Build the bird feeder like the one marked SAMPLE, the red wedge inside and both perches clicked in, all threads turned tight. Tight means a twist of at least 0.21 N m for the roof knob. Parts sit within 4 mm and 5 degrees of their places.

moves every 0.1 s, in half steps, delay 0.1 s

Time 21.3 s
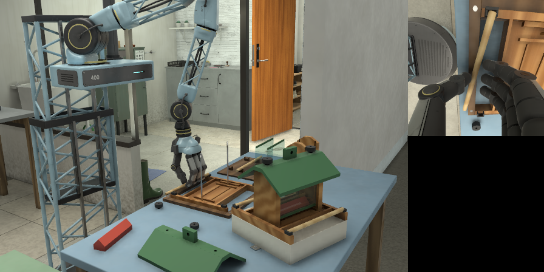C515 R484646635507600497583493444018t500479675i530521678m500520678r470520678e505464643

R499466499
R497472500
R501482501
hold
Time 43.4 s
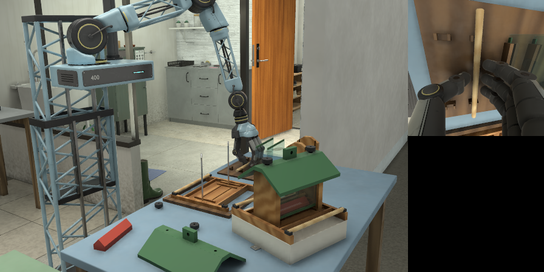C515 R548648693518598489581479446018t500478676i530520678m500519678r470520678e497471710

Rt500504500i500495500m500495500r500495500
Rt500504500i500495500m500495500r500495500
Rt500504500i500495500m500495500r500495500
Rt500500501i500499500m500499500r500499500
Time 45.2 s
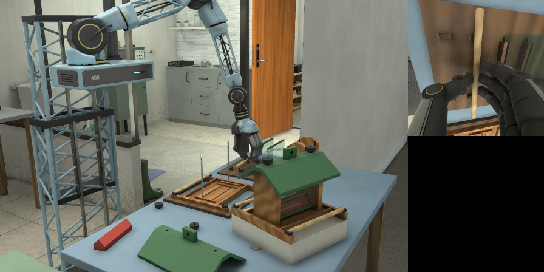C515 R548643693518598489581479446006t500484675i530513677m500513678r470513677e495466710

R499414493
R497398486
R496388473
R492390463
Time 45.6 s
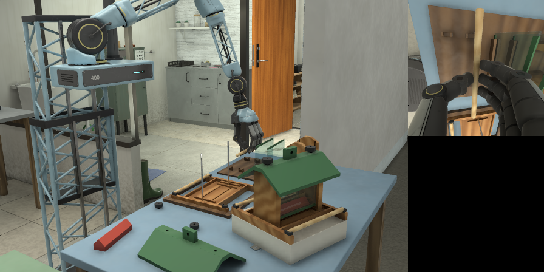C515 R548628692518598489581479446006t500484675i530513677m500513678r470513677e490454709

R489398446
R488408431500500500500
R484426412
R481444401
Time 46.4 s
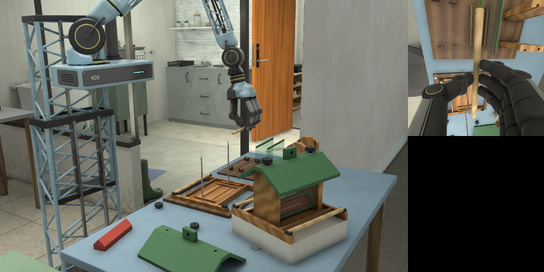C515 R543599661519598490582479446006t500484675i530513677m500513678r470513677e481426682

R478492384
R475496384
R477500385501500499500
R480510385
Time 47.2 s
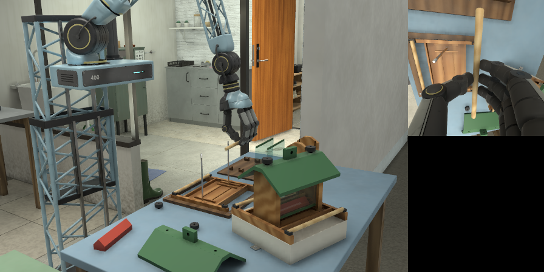C515 R534602615519598490581479446006t500484675i530513677m500513678r470513677e482426639

R489602449
R493608462
R494610477
R497606489
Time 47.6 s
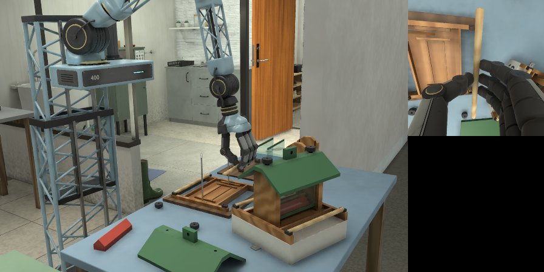C515 R532622603520598491581479446006t500484675i530513677m500513678r470513677e489442622

R497586494
R499562499
R500530500
hold
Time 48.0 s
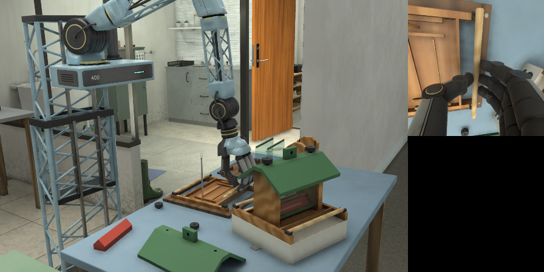C515 R532640602520598491581479445006t500484675i530513677m500513678r470513677e496458616

hold
hold
R501500501
hold
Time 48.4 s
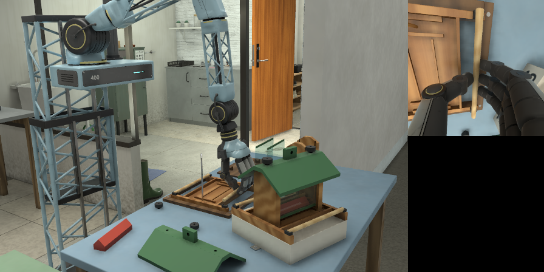C515 R532641602520598491581478446006t500484675i530513677m500513678r470513677e496460616

hold
R501500501
hold
hold
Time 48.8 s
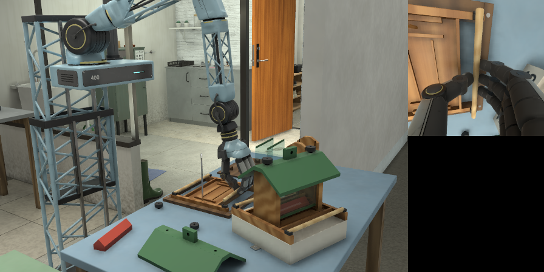C515 R532641602520598491581478446006t500484675i530513677m500513678r470513677e496460616

hold
hold
R501504499
R503508497500502500500
R503510497
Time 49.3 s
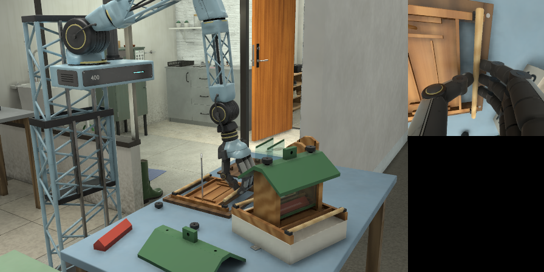C515 R533642602520598491581478445006t500484675i530513677m500513678r470513677e497461616

R501510499
R499512499
R497512500
R497508497i500484494m500482492
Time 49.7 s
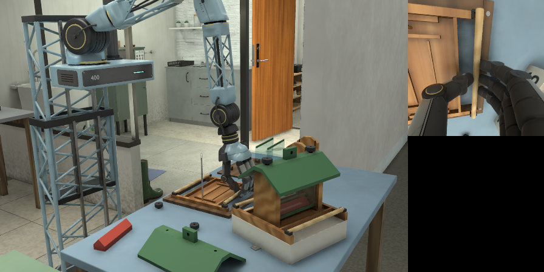C515 R533645602520598491581478445005t500484675i530513677m500513678r470513677e497463615

R497504497
R497504497499500501500
R499504499497500503500
R500504500
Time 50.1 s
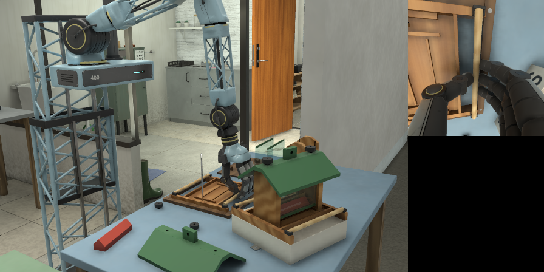C515 R532645601519598490581479445005t500484675i530513678m500513678r470513677e498463616

R500506503496500501500
R499506501
R500506503
hold
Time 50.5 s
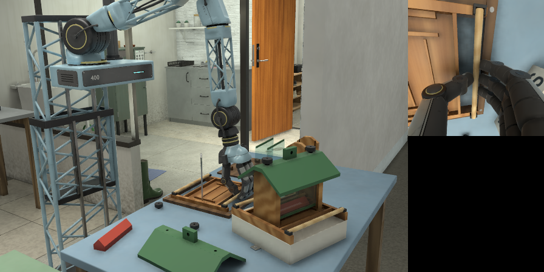C515 R532646601518598488581478446005t500484675i530513678m500513678r470513677e500465620

hold
hold
hold
hold
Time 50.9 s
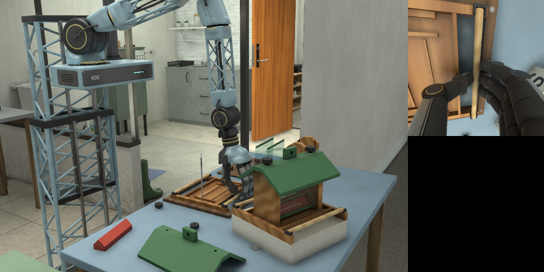C515 R532647601518598488581478446005t500484675i530513678m500513678r470513677e500465620

hold
R499500499
hold
hold
R499500499
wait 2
Rt500515493i500492497m500491496r500492497
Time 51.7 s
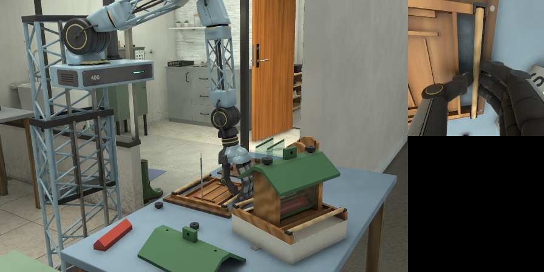C515 R532647601519598488581478446005t500484675i530513678m500513678r470513677e500465619

Rt500501500i500499500m500499500r500499500
Rt500499500i500501500m500501500r500501500
hold
Rt500500499i500501500m500501500r500501500
Ri500501500m500501500r500501500
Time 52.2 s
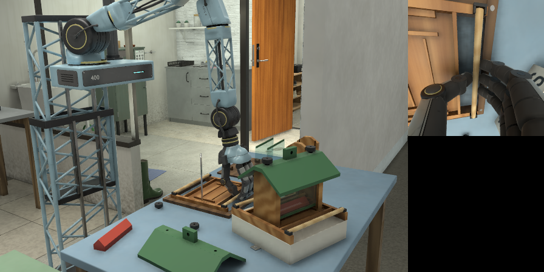C515 R532647601518598488581478446010t500482676i530515678m500515678r470515678e500465620

Rt500497500i500504500m500504500r500504500
Rt500497500
Ri500502500m500502500
Rt500498500i500502500m500502500
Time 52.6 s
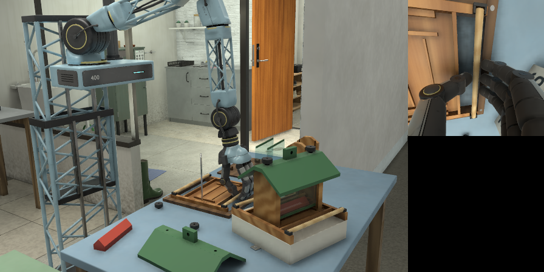C515 R532647601518598488581478446015t500480675i530518678m500518678r470518678e500465620

R500496500t500498500
R500492500
R500482500
R500474500
R491470506506500509500t500500501r500501500
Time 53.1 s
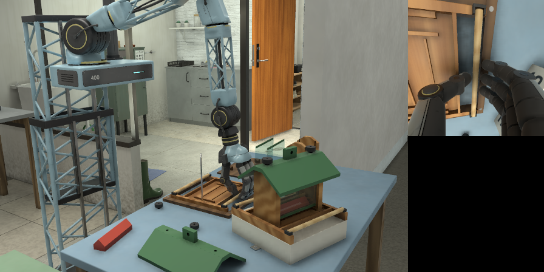C515 R532645601518598488581478446018t500479675i530519678m500519678r470519678e499464620

R476474515514500520500t500499501
R474484517515500521500
R484498510510500513500
R496506504
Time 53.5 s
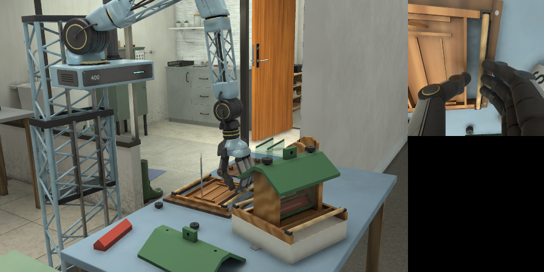C515 R528640604508600495583491445019t500478676i530520678m500520678r470520678e497459620

R499506501501500501500
hold
hold
hold
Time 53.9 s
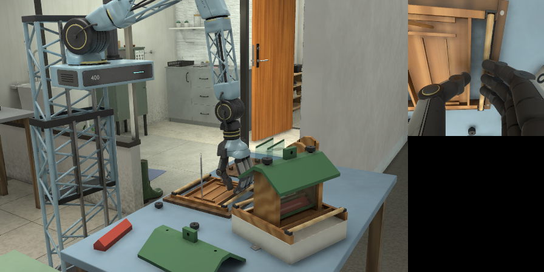C515 R528641604507600496583492445019t500478676i530520678m500520678r470520678e497459619

R503504500
R503508500
R501512501
R500512500
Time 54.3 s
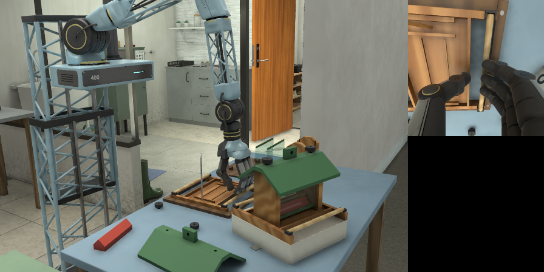C515 R528642604507600496583492445018t500478676i530519678m500519678r470520678e498460619

R499512501i500501500m500501500
R500516500i500502501m500502501r500502501
R500518500i500503501m500503501
R500518500m500505502r500504502
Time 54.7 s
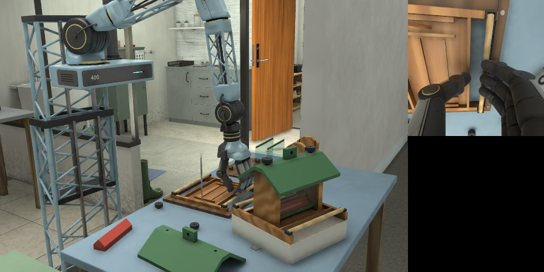C515 R528643604507600496583492445016t500478676i530517677m500517677r470517676e498461619

R500520500i500505502r500505502
Ri500506503m500506503r500506503
R497520500i500507503m500507503r500507503
Ri500508504m500508504r500508504
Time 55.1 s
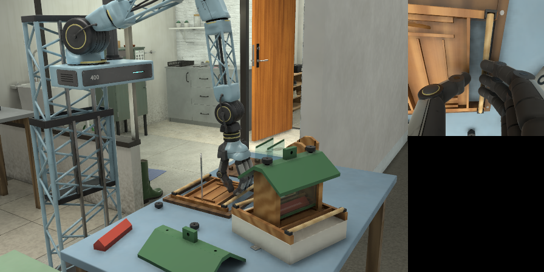C515 R529643604508600496583491445016t500478676i530516676m500516676r470517676e498461619

Ri500509504m500509504r500508504
Ri500509504m500509504r500509504
Ri500509504m500509504
R501508499t500497500i500513504m500513504r500513504
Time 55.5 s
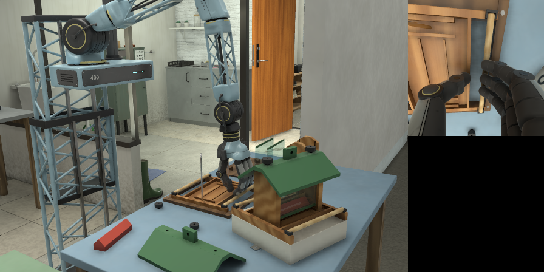C515 R528643604508600496583491445017t500478676i530518677m500518677r470518677e498461619

R501484499t500493500i500518503m500518503r500518503
R501450496t500490500i500522502m500523502r500522502
R501410493t500488500i500522500m500522500r500522500
R490388493t500488500i500508498m500508498r500508498
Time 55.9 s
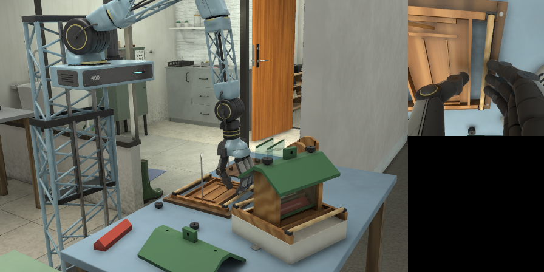C515 R528639604507600496583492445037t500472676i530533680m500533680r470533680e497457620

R480382489i500500498m500499498r500500498
R468390479i500496499r500496499
R455398469m500497500
R438416457r500498500
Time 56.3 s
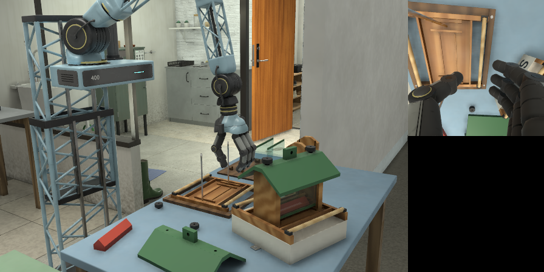C515 R525616601508600496583491445055t500461676i530540678m500540678r470540678e486437622

R423438444499498499500m500499500
R413468437494498491500
R407492434487498482500
R408508439480496474500
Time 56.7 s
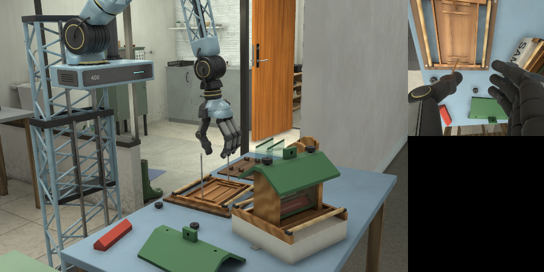C515 R509603589512599493583486446054t500461676i530538678m500538678r470538678e468423611

R418516449475496472500
R428518456472496472500e485524442
R428520456470496473500e500540446
R423520450469498474500e505556434
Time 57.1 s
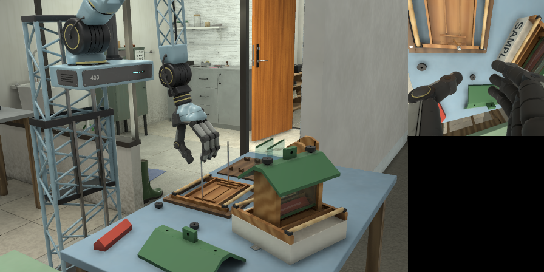C515 R495605580529594480580465452054t500461676i530538678m500538678r470538678e463425600

R417522444468498479500e502570422
R410524437473498490500
R407526434479498501500
R406524433483498508500
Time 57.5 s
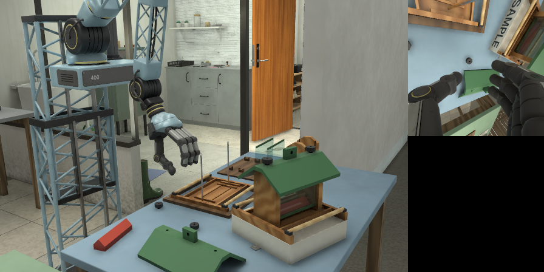C515 R479609568542583463575445462054t500461676i530538678m500538678r470538678e462436586

R404524434487498513500
R406524433491500517500
R409524430497500520500
R413526432511498526500
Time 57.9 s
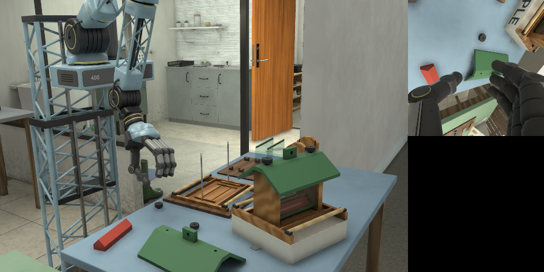C515 R457614553535582455580449468054t500461676i530538678m500538678r470538678e458444575

R418528434525498531500
R430528443531498528500
R444528454532498524500
R454528462532498521500
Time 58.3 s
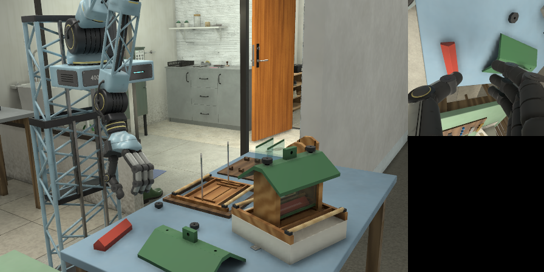C515 R443620542521592467588467465054t500461676i530538678m500538678r470538678e448442570

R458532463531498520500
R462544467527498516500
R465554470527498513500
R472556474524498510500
